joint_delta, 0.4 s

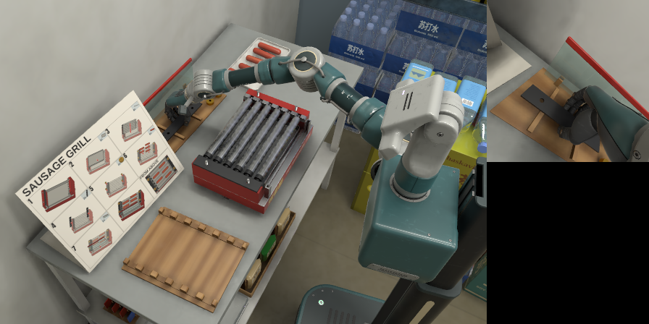R joints 91 40 -118 53 -93 35 -147, 739 -347 26, 0 0 -100, 98 -18 0, 32, tips 15 23 125, 21 70 126, 4 69 126, -13 68 122, -28 69 109. Torso joints 623. Base. Camera 214 621 1196, 18 -58 -79, -95 -30 1

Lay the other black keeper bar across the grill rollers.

R500500500500500500500483t502522494i499490497m500497498r500496499l500499500 B500500500
